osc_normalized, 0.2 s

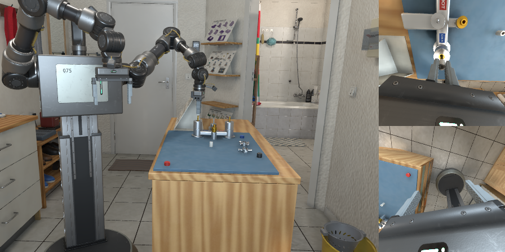R 453 61 1144, 0 0 -100, 0 -100 0, 110. L 72 622 1017, 0 0 -100, 78 -62 0, 16. Base. Camera 1547 -173 1292, -87 44 -21, 44 90 3

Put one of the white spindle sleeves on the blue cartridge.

[0.000, 0.000, 0.000, 0.000, 0.000, 0.000, -1.00, 0.003, 0.001, -0.030, 0.000, 0.000, 0.000, 1.00, 0.000, 0.000, 0.000]
